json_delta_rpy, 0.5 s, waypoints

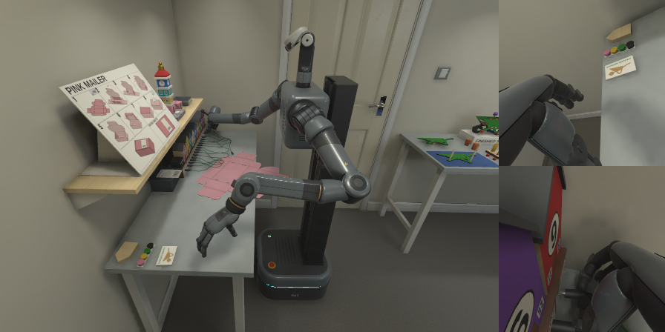R 601 -663 21, 43 2 -90, -26 -95 -15, 0, tips 16 34 107, 25 54 109, 6 45 64, -14 43 56. L 386 525 119, 0 0 -100, -88 -47 0, 96, tips 17 13 122, 29 -106 123, 6 -107 125, -18 -107 121. Base. Camera 276 1092 743, 1 -86 -51, -100 -1 0

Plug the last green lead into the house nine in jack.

{"right": {"position": {"x": 10.5, "y": 7.1, "z": 1.3}, "rotation": {"roll": -0.6, "pitch": -2.1, "yaw": -0.6}, "thumb": {"thumb_x": 4.9, "thumb_y": 18.1, "thumb_z": -9.0}, "index": {"index_x": -1.0, "index_y": -17.9, "index_z": -13.0}, "middle": {"middle_x": 0.0, "middle_y": 0.0, "middle_z": 0.8}, "ring": {"ring_x": 0.0, "ring_y": 0.0, "ring_z": 1.0}}, "left": {"position": {"x": 0.5, "y": 0.0, "z": -0.2}}, "base": {"forward": 0.0, "left": 0.0, "turn_left": -0.1}}
